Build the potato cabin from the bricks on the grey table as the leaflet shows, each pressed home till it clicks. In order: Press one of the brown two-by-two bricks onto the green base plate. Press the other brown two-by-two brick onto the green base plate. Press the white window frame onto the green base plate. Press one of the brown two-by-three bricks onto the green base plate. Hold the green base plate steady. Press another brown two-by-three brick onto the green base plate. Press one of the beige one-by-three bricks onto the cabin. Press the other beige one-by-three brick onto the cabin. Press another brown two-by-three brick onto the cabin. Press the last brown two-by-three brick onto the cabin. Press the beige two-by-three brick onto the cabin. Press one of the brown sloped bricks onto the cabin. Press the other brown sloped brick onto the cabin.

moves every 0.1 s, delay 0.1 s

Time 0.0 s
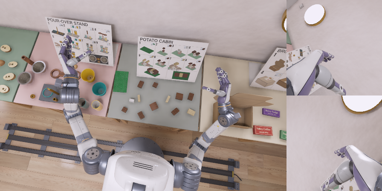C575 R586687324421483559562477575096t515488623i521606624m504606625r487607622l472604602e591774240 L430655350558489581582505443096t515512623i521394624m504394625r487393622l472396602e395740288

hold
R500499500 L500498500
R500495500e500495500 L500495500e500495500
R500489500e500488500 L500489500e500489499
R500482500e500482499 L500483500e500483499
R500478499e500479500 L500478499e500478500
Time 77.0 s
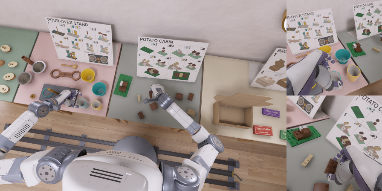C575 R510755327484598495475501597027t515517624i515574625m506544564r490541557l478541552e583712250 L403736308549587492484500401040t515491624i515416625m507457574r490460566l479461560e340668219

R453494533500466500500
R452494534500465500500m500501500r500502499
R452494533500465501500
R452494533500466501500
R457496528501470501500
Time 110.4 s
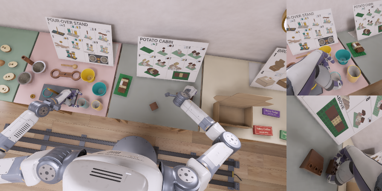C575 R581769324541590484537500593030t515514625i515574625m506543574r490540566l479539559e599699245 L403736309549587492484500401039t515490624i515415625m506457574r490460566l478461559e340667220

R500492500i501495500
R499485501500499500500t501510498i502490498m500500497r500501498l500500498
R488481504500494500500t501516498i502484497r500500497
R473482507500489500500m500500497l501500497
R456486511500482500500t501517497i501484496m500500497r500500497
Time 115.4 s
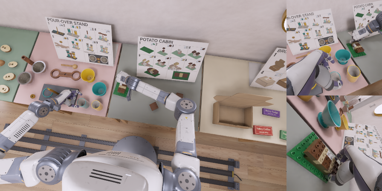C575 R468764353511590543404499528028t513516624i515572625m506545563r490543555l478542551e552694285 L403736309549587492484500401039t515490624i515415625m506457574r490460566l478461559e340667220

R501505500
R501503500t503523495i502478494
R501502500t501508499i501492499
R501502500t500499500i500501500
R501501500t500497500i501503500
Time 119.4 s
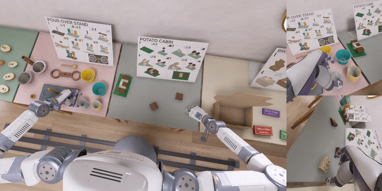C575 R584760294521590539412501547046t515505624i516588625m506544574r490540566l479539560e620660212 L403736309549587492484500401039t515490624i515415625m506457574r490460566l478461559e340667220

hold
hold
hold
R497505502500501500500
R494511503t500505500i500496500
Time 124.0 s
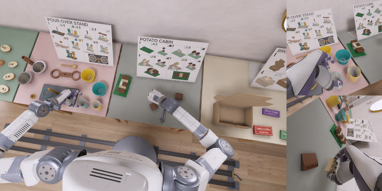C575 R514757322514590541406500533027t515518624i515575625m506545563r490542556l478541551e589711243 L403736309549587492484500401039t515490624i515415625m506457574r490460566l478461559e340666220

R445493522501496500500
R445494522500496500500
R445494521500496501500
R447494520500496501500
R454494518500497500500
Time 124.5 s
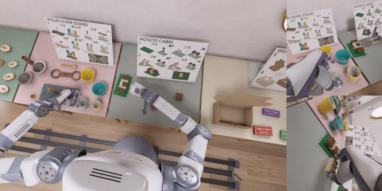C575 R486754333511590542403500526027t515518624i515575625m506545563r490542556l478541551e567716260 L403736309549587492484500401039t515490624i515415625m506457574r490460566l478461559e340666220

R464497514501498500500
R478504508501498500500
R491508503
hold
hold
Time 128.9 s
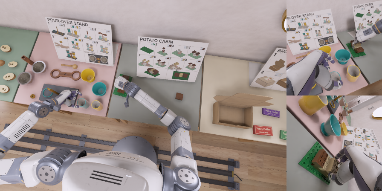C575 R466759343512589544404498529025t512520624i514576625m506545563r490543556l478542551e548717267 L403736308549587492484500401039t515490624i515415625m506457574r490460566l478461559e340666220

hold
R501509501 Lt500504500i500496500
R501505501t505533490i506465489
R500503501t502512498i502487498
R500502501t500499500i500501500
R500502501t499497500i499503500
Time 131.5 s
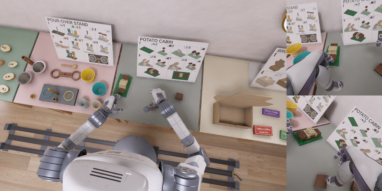C575 R520743311480598504494495600040t515509624i515584625m506544574r490540566l479539559e575728220 L471750306549586509518500402045t515494624i515412625m506457574r490460566l478461559e390731225

R546495471500528515500 L561513497500492500500e568521498
R545495472500527515500 L562513497500492500500e556514511
R540496475501524513500 L562513497500491500500e543508529
R533497479501520511500 L559513497500491500500e540504532
R523498486500515508500 L552512498500492499500e544502518
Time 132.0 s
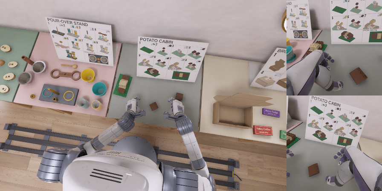C575 R541741298461590518538498592040t515509624i515584625m506544574r490540566l479539559e578723191 L503757305547586517533500406045t515494624i515412625m506457574r490460566l478461559e417738234

R515499491500510505500 L545510498500494499500e544500505
R507499495 L533507498500495500500e533499502
L521504498e519498507
L509502499e507499506
Le501499503
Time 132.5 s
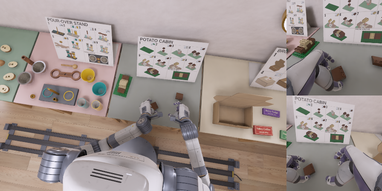C575 R545740295459588522546500589040t515509624i515584625m506544574r490540566l479539559e576722186 L518760304546586521540500408045t515494624i515412625m506457574r490460566l478461559e432737237

hold
hold
L500501500
L501506502500499500500e499500505
L501512504t500496500i500505500e497500509
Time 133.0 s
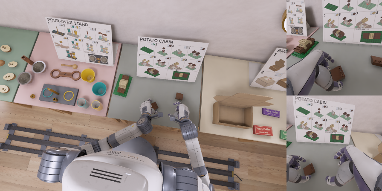C575 R545740295459589522546500589040t515509624i515584625m506544574r490540566l479539559e576722186 L518761305546586521540500408045t515494624i515412625m506457574r490460566l478461559e431737238

L500517505t500495500e497500507
L500519504e497500503
L500517502t500496500i500505500
L500513500t500496500i500505500
L500507499i500505500
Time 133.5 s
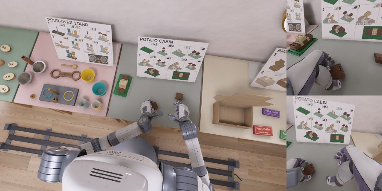C575 R545740295459589522546500589040t515509624i515584625m506544574r490540566l479539559e576722186 L518769306546586521541500409035t515488624i515419625m506457574r490460566l478461559e430737239

Lt500497500i500505500
L500500500t500497500i500505500
Lt500496500i500505500
Lt500496500i500505500
L500499500t501497500
L500492500t501491499i501509498m500500498r500500498l501500499
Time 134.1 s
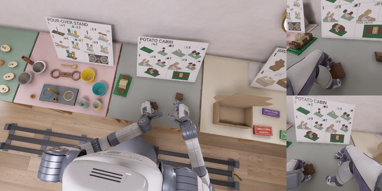C575 R545740295459589522546500589040t515509624i515584625m506544574r490540566l479539559e576722186 L518770306546586521541500409029t515485624i515425626m506457574r490460566l478461559e430737239

L497485502500498500500t501485498i502515497m500500497r500500497l501500497
L486483507500493500500t501484498i502515497m500500497
L472485513500487500500t501482497i502516497m500500497r500500497
L460486518500482500500m500500497r500500497l501500498e493501498
L453487522500479500500t501483497m500500497l501499498e493500499
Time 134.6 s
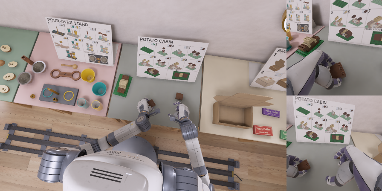C575 R545740295459589522546500589040t515509624i515584625m506544574r490540566l479539559e576722186 L508762311543586528555500416027t515483624i515426625m506456570r490460561l479460556e429738238

L451487524500477500500m500500497r500500497l500499498e495500500
L451487524500477500500e498500500
L450487524500477501500m500500497r500499497l500500498e500500503
L450487524500477501500e501499505
L451486524500476500500m500500497r500499498l500499498e503499508
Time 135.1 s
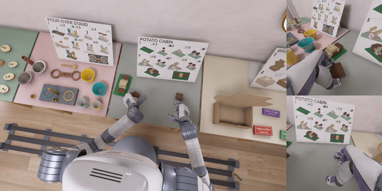C575 R545740295459589522546500589040t515509624i515584625m506544574r490540566l479539559e576722186 L482755324528586542583500444027t515483624i515426625m506456565r490459558l479460553e427738239

L453488523500477500500e504499510
L459493520500480501500e503499511
L467498517500484501500m500499499r500499499l500499499
L481506510500491500500
L493511504
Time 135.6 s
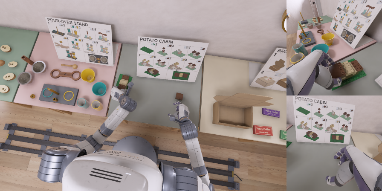C575 R545740295459589522546500589040t515509624i515584625m506544574r490540566l479539559e576722186 L463753333515586549596499472027t515483624i515426625m506456563r490458556l478458551e428737243

L499509500
hold
hold
L502504502500499501500
L503506503499499501500
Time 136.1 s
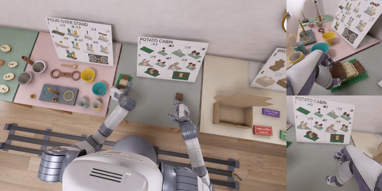C575 R545740295459589522546500589040t515509624i515584625m506544574r490540566l479539559e576722186 L463756333514586549596500473027t515483624i515426625m506455563r490458556l478458551e428737242

L503506503
L501504501
L500503500
L500503500
hold
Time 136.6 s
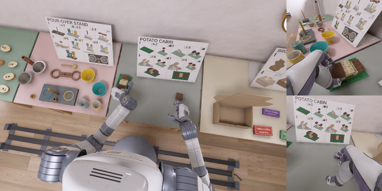C575 R545740295459589522546500589040t515509624i515584625m506544574r490540566l479539559e576722186 L464758334513587548596500473027t515483624i515426625m506455563r490458556l478458551e429737243

L500503500
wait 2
L500506500t501479496i502521495r499499500
L500509501t503466490i505534488m500500501r500499501l501501501
L500511500t504456484i506542482
L500513501i504543481
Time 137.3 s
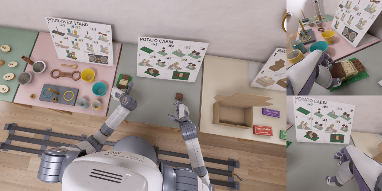C575 R545740295459589522546500589040t515509624i515584625m506544574r490540566l479539559e576722186 L464759334513586549596500473026t517482624i521427626m506455563r490457556l478458551e429737242

L500514501499500500500m500499500r500500499l500500499
L499516501
L499518500m500500499
L498519500
L498519499
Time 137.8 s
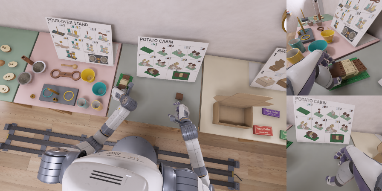C575 R545740295459588522546499589040t515509624i515584625m506544574r490540566l479539559e576722186 L464760334514585550596500473025t517480624i518425625m506455563r490457556l478459551e429737242

L497519498
hold
L498518498
hold
hold
R501502505499496498500t500497500i500504500 L498511499
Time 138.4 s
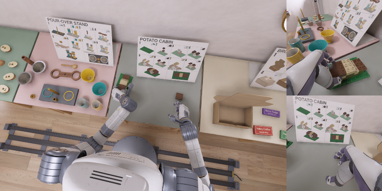C575 R545740295459588522546500589040t515509624i515584625m506544574r490540566l479539559e576722186 L464760334515585551596500472025t518480624i518425625m506455563r490457556l478459551e429737241

R503504509499491495500 L498506500t501468490i502535488e499499504
R505506513499485492500t500497500 L498503501t500489498i500513498
R508508515499479489500 L499502502t500501500i499499500
R510509516500474486500 L500501502t498502500i495496500
R511510517500471484500 L500501500t499504500i498495500
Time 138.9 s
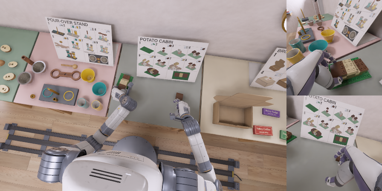C575 R548743299467594511523496597045t515506624i515588625m506544574r490540566l479539559e590716196 L464760334514586549596500473028t519483624i520424626m506455563r490457556l478459551e428737242

R511511517500470483500e530478532 Lt498509500i498491500m500501505r500500503l500500503
R511511518499470483500e523481533 L499498500t497508500i496493500m500501506r500501504l500501503
R511511517500470484500 L500492500t498504500i497498500m500500506r500502507l501502506
R511511517502470484500 L499483500t499501500i498500500m500500506r500501504l500501503
R511513515506470486500 L495474498500503500500t499500500i499501500m500500505r499499503
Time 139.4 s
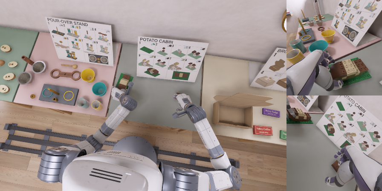C575 R554749308493600500469498595045t515506624i515588625m506544574r490540566l479539559e601706212 L463758334513587548596500473040t516491624i516416626m506456569r490459561l478460555e429737243

R511512515509470488500 L488468496500508500500m500500504r500500502l500500502
R512512514512470489500 L472473490500518500500r500500502e456502491
R511512513513470489500 L458482485500527500500m500500501e428498481
R511512513513470489500 L450488481500532500500r500501502l501500502e410489473
R511512513512471489500 L449490481500533500500e405475471
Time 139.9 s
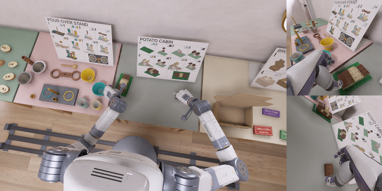C575 R561755316510598520424495565045t515506624i515588625m506544574r490540566l479539559e605701218 L451746329526587542585500447040t515491624i515416626m506456574r490459564l478460558e404736236

R512512513512473490500 L450491481500533500500e401459471
R511511511510476492500 L451491482500533500500e399441473
R507507508507482494500 L452491482500533500500
R504505505505488496500 L452491482500532500500
R502502502503494497500 L457491484499529499500e436409485
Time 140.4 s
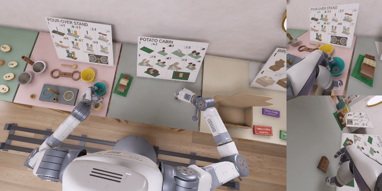C575 R566760322511591540404499529045t515506624i515588625m506544574r490540566l479539559e605701222 L427741318545587521541500409040t515491624i515416626m506456574r490460566l479460559e355703223

L464493486499525499500e460425488
L468494488500523499500e474436492
L471494490500521500500e482446496
L472494492500519500500e489458498
L477496493500515500500e494474496
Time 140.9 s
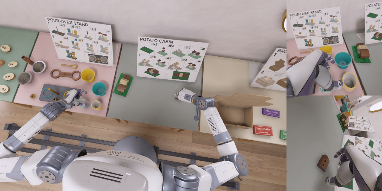C575 R566760323512590542403500526045t515506624i515588625m506544574r490540566l479539559e605701222 L409737311549587500499500400040t515491624i515416626m506456574r490460566l479460559e341671220

L482497494500511500500e498488495
L490498496500507500500
L496499498500504499500
L499500499
hold
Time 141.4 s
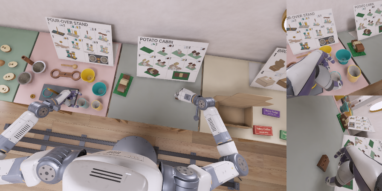C575 R566760323512590542403500526045t515506624i515588625m506544574r490540566l479539559e605701222 L403736309549587493485500401040t515491624i515416626m506456574r490460566l479460559e341668218

hold
R497506502
R493511503t500501500i500498500
R492517503t500506500i500493500m500500499
R494519502i500494500m500499500
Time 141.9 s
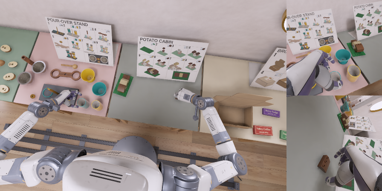C575 R564763324512590542403500526044t515506624i515587625m506544574r490540566l479539559e603703223 L403736308549587492485500401040t515491624i515416626m506456574r490460566l479460559e341668218

R496518500t500505500i500494500m500500501
R498514500t500504500i500494500m500500501
R500508500t500503500
Rt500504500i500495500
Rt500504500i500495500
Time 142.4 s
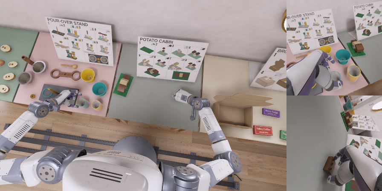C575 R563770324512590542403500526032t515513624i515577625m506544575r490540566l479539559e601706224 L403736308549587492485500401040t515491624i515416626m506456574r490460566l479460559e341668218

Rt500504500
Rt500501500i500499500
R500498500t501506499i501494499m500500498r500500499
R500492500t501512498i501488498m500500497r500500497l500500497
R497485501t501516498i501485497m500500497l501500497
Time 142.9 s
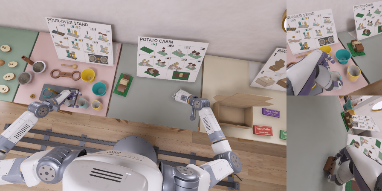C575 R563769324512590542403500526028t515516624i515575625m506544573r490540565l479539559e601706223 L403736308550587492485500401040t515491624i515416626m506456574r490460566l479460559e341668218

R484484506m500500497r500500497
R468486511t501516498i502484497m500500497r500500497l501501498
R454489516m500500497l500500498
R447489518m500500497r500500497l500500498
R445490519m500500497r500500497l500500498
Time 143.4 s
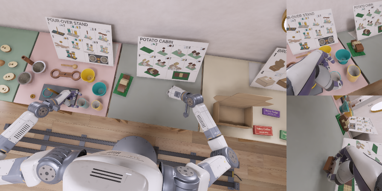C575 R546762330512590542403500526027t515517624i515574625m506544568r491540560l479540555e596709231 L403736308549587492485500401040t515491624i515416626m506456574r490460566l479460559e341668218

R445490518
R445490518m500500497r499501498l500501498
R444490518
R445489519500501501500
R444489519m500501498r500501499l500501499
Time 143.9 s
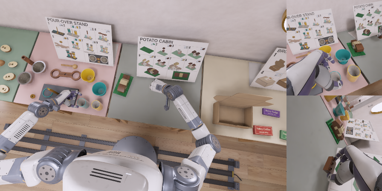C575 R518756339511590542404500526027t515517624i515574625m506544565r490541557l479541552e580717247 L403736308549587492485500401040t515491624i515416626m506456574r490460566l479460559e341668218

R445490518
R444490518
R445490518t500516497r500501499
R444490519e453500527
R445490519
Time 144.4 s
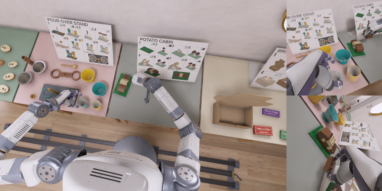C575 R489752348511590542404500527028t515517624i515574625m506545563r490542556l478542551e559718262 L403736308549587492485500401040t515491624i515416626m506456574r490460566l479460559e341668218

R446491518501501500500
R456499515
R467509510
R484515505500500500500
R495515501
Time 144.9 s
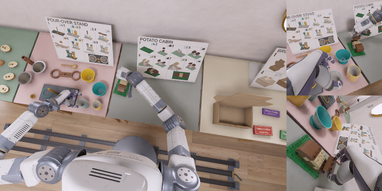C575 R469753355512590542404500528027t514517624i515574625m506545563r490542556l478542551e541716270 L403736308549587492485500401040t515491624i515416626m506456574r490460566l479460559e341668218

R501510500
hold
hold
R500501500
hold
R500501499500501500500
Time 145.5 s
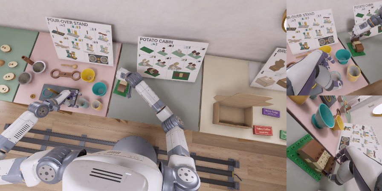C575 R469755355512590542404500528027t514517624i515574625m506545563r490542556l478542551e541717269 L403736308550587492485500401040t515491624i515416626m506456574r490460566l479460559e341668218

R501502498500503500500t502516498r500501500
R501503497500505501500
R500503497500506501500
R500503498
R501503499500502500500
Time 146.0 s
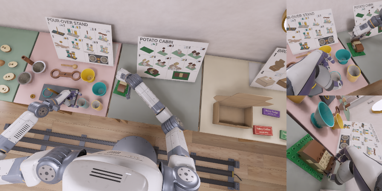C575 R470757354514590541406499534028t515517624i515574625m506545563r490543556l478542551e540719267 L403736308550587492485500401040t515491624i515416626m506456574r490460566l479460559e341668218

R502503500
R502503500
R500503500
R497502501
R497502501
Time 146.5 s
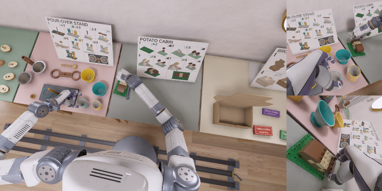C575 R470758354514590541406499535027t515517624i515574625m506545563r490543556l478542551e540719267 L403736308550587492485500401040t515491624i515416626m506456574r490460566l479460559e341668218

R500502500
hold
R501503500
hold
hold
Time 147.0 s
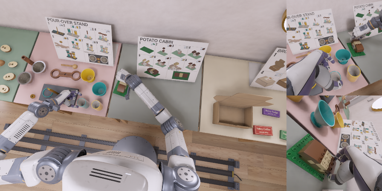C575 R470758354514590541406499535027t514517624i515574625m506545563r490543556l478542551e540719267 L403736308550587492485500401040t515491624i515416626m506456574r490460566l479460559e341668218

hold
R501506500t504521496i502480496
R501509500t505534490i504467489m500500501
R501511499t506544484i506459483
R501513500t507544483i508459482
R501515500t508545482i508457481m500500499
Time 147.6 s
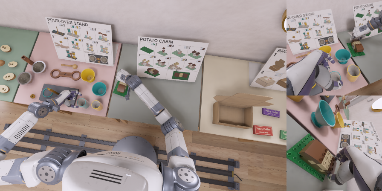C575 R470758354514590542406498535026t513518624i514574625m506545564r490543556l478542551e539719266 L403736308550587493485500401040t515491624i515416626m506456574r490460566l479460559e341668218

R501518500t507545482
R501520500t507545483
R501521499
R502519499
R503519498
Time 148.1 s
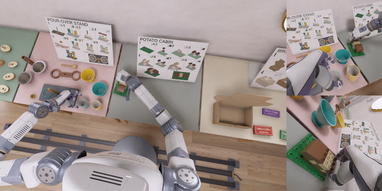C575 R470760354514589543406498535026t511518624i514574625m506545563r490543556l478542551e539720266 L403736308549587493485500401040t515491624i515416626m506456574r490460566l479460559e341668218

R503519498
hold
hold
R502512500
R501506501t506534490i506465489
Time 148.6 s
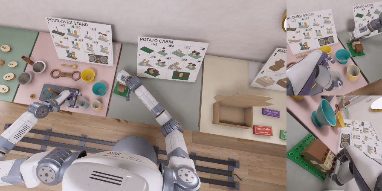C575 R470760353514589543407497536025t511520623i514575625m506545563r490543556l478542551e540720265 L403736308549587493485500401040t515491624i515416626m506456574r490460566l479460559e341668218

R500504502t502512498i502487498
R500503502t499499500i500501500
R500503501t498497500i499503500
R500502501t499496499i500505500
Rt502490500i501510500m500499505r500499502l500499501
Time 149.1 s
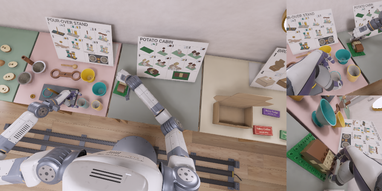C575 R470760354514590541406499535031t510516624i514578625m506545563r490543556l478542551e539719266 L403736308550587492485500401040t515491624i515416626m506456574r490460566l479460559e341668218

R500498501t503492500m500498507r500498506l501498505
R500491500t504496501i501503501m500498508r500499504l500499504
R501483498500501501500t502496501i500503501m500500506r500499503l500499503
R506479489497507505500t501491500i500508500m500501504r500500502l500500502
R513480478494514510500t501491500m500501503
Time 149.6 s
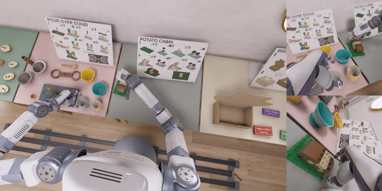C575 R470754352513591539408497538046t514505624i515588626m506543572r490541562l478540556e541720266 L403736308550587492485500401040t515491624i515416626m506456574r490460566l479460559e341668218

R520486467491520514500r500500502
R524490460490524517500r500500502l500500502e525519464
R525493457489526518500e535513466
R525494457489527519500r500500502e534511464
R524495456488526519500l501500501
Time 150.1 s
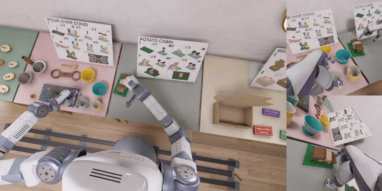C575 R482749332497598520435483574055t515499624i515594625m506544574r490541564l478540559e554728248 L403736308550587492485500401040t515491624i515416626m506456574r490460566l479460559e341668218

R524495456488526519500
R525495456488526519500r500499501
R525495456488527519500l500499501
R526495456488526518500
R525496456488526518500
